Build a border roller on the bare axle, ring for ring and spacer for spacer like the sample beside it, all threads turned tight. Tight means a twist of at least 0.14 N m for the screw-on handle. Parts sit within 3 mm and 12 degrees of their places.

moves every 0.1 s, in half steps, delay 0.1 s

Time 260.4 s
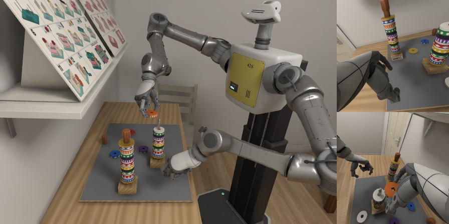C526 R489607473530594484444504417030t514519623i517581624m507549568r489546561e489526586 L515647425494594534596496527039t513487628i516411629m507453580r489457571e621594371

hold
R501498503500500500500
hold
R504498502
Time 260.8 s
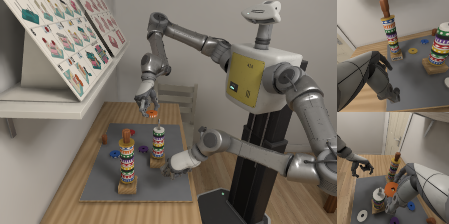C526 R489607473531594485445504417030t514519623i517581624m507549568r489546561e490526585 L515647425494594534596496527039t513487628i516411629m507453580r489457571e621594371

R517498494
R529500486499502502500
R535502482498504504500
R535502482
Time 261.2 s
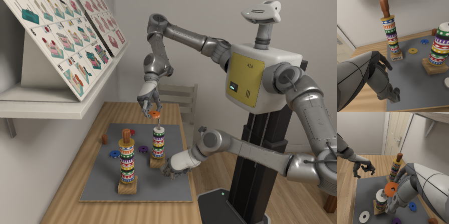C526 R493608471529594484444503417030t514519623i517581624m507549568r489546561e488528584 L515647425494594534596496527039t513487628i516411629m507453580r489457571e621594371

R529500488
R518502492
R510508497
R504514502
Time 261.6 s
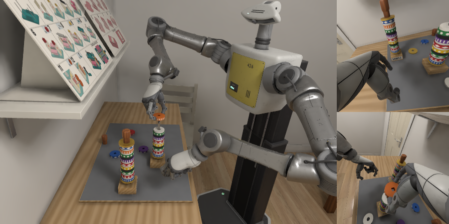C526 R497609468529594484443503418030t514519623i517581624m507549568r489546561e487531582 L515647425494594534596496527039t513487628i516411629m507453580r489457571e621594371

R501516503e495514496
R501518503e495516496
R503518503e495518496
R503518503e495518496
